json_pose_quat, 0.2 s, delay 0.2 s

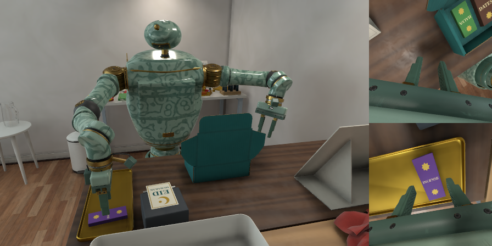R 686 -260 56, 2 1 -100, 100 2 2, 61. L 479 354 140, 10 -26 -96, -71 -69 11, 32. Base. Camera 1308 -156 518, -92 19 -34, 21 98 0
{"right": {"position": [0.686, -0.260, 0.056], "rotation": [0.003, 0.699, 0.715, 0.012], "gripper": 0.061}, "left": {"position": [0.479, 0.354, 0.140], "rotation": [0.100, 0.915, -0.378, 0.095], "gripper": 0.032}, "base": [0.000, 0.000, 0.000]}

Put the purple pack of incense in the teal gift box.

{"right": {"position": [0.687, -0.260, 0.025], "rotation": [0.004, 0.662, 0.749, -0.001]}, "left": {"position": [0.479, 0.354, 0.141]}}
